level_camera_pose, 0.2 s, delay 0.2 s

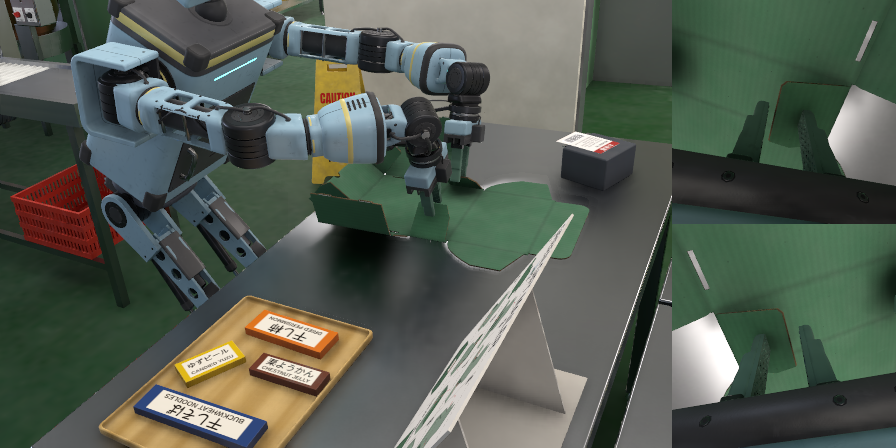R 143 656 1257, 13 96 26, 45 -29 84, 30. L 216 658 1388, -13 96 -25, 45 28 85, 30. Base. Camera 710, -4 48 88, 100 8 0
R536664564513596526545471584030 L554664597487596475545528585030 B500500500

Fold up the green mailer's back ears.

R537671566519591537543458580030 L553672595480591463542542581030
